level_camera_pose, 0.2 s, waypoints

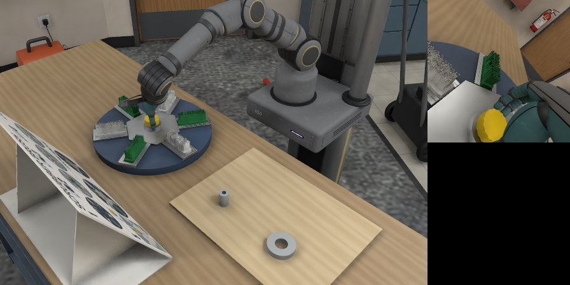R -173 671 920, 0 100 0, -25 0 97, 50, tips 12 8 104, 18 71 105, 3 71 105. Base. Camera 726, 0 63 77, 100 0 0
R457668480500600500475500597050t500500500i500500500m500500500 B500500500

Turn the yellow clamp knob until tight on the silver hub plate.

R457667480500600500407500537052m500501500 B501500500
